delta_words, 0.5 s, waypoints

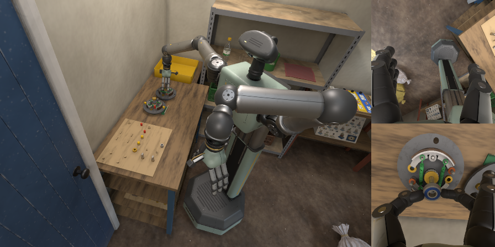R -87 1014 1509, -1 100 -4, -2 -4 -100, 25, tips 0 -24 129, 23 89 140, 0 19 130, -23 79 144. L 125 626 404, 0 100 0, -52 0 86, 126, tips 0 76 145, 23 -74 147, 0 -74 147, -23 -74 147. Base. Camera 1135, 6 70 71, 100 -8 0

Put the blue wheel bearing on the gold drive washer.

R left 2 down 8 close 15t500508497i500500500m500488495r500500500 L right 0 tipaway 0 B500500500
